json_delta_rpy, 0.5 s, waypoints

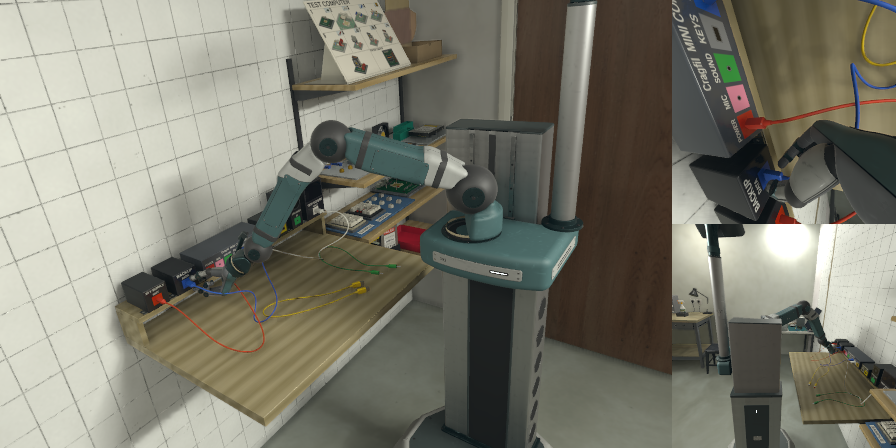R 413 -664 926, 55 -83 0, -9 -6 -99, 10, tips 15 29 124, 15 65 125, 7 43 69. Base. Camera 1056 431 1589, -69 -60 -40, -61 78 -11

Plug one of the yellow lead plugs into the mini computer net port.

{"arm": {"position": {"x": -45.0, "y": 75.6, "z": 54.5}, "rotation": {"roll": 3.5, "pitch": 7.0, "yaw": 3.4}, "grip": 0.20, "thumb": {"thumb_x": 0.0, "thumb_y": -6.0, "thumb_z": 0.0}, "index": {"index_x": 0.1, "index_y": 5.9, "index_z": -0.1}, "middle": {"middle_x": 0.0, "middle_y": 0.7, "middle_z": 4.3}}}
